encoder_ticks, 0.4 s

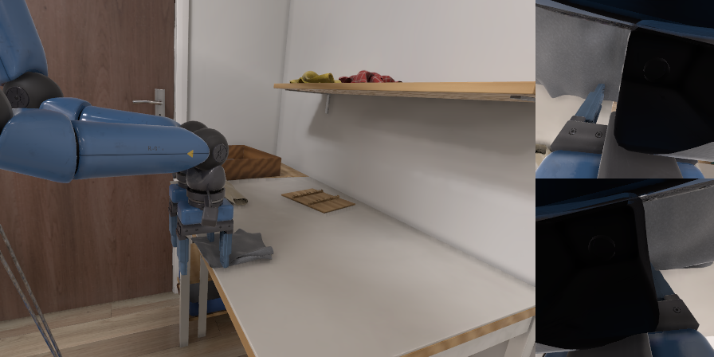R joints -22 8 78 0 -86 -68, 454 -63 15, 1 0 -100, 100 0 1, 70. L joints -24 9 77 0 -85 -66, 457 49 16, 2 0 -100, -100 0 -2, 70. Torso joints 734. Base. Camera 307 -596 336, 44 86 -25, 90 -43 8
1795,2141,2938,2046,1069,1278,70,1776,2153,2925,2045,1077,1297,70,734,0,0,2048

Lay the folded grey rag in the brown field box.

1788,2120,2961,2047,1060,1285,70,1770,2135,2942,2049,1069,1302,70,734,0,0,2048
